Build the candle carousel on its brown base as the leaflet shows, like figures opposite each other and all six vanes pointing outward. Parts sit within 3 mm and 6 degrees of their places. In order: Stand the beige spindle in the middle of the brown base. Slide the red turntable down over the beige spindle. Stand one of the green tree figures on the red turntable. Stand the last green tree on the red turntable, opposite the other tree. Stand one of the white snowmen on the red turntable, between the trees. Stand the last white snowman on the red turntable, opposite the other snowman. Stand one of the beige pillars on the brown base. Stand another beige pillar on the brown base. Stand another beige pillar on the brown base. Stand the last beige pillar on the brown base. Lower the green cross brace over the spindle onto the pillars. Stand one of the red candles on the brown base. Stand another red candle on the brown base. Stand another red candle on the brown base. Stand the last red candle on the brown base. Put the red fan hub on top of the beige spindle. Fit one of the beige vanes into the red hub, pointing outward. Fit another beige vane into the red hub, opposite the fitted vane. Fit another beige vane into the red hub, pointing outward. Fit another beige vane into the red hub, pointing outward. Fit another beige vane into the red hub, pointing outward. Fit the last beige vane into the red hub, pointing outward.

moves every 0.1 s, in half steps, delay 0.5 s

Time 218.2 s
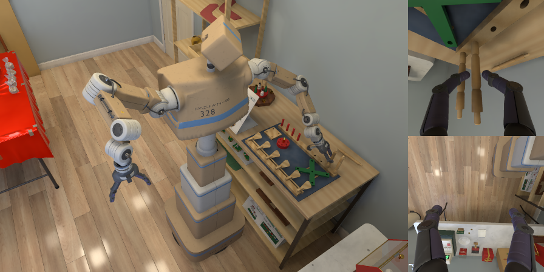C546 R433737408500600500586500552126t500426646i500574647e411656457 L690826526565574484524500597020t500518646i500482647e632740584

Lt500484492i500524488
Lt500485493
Lt500487495i500520491
Lt500492497i500513495
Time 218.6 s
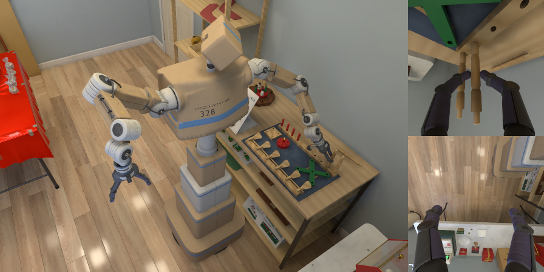C546 R433737408500600500586500552126t500426646i500574647e411656457 L690826526565574484524500597015t500516647i500484647e632740584

Lt500494498i500511496
hold
hold
L498494502
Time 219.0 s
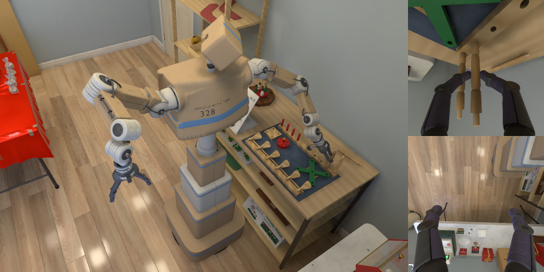C546 R433737408500600500586500552126t500426646i500574647e411656457 L691826526565574484524500597012t500514645i500485646e632740584

L498490502
L498486502
L498482500
L500478502
L500474502
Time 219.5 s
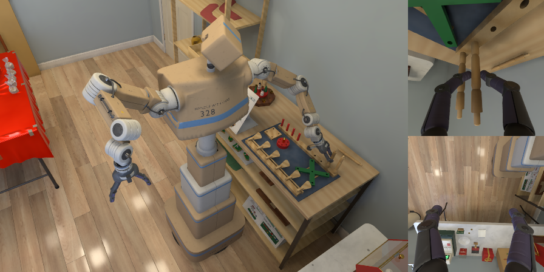C546 R433737408500600500586500552126t500426646i500574647e411656457 L690826526565574484524500597013t500515646i500485646e632740584

L498474502
L498474502
L498472512
L494474524500496500500
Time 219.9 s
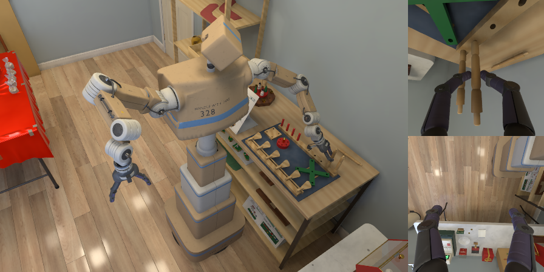C546 R433737408500600500586500552126t500426646i500574647e411656457 L690824526565574484524500597013t500515646i500485646e632739585

L491474550500490500500e508464526
L485476574500484500500
L477478598500480500500t500492497i500512496
L470480614500478500500t500490496i500514494
